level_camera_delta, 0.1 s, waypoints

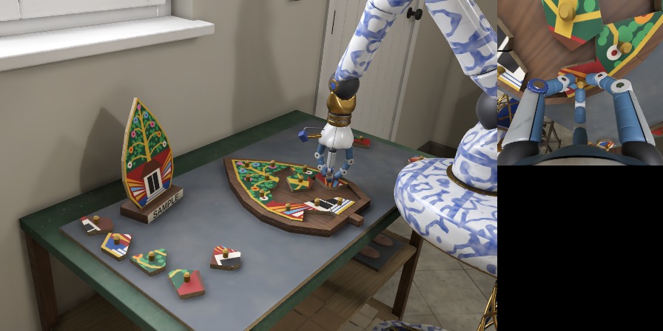R 256 600 1153, 1 100 0, 32 0 95, 19, tips 0 -17 147, 15 9 146, -14 8 147. Base. Camera 653, 3 45 89, 100 -6 0

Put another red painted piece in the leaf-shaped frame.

R501472501500501500509t500496500i503502500m496503500 B501499500
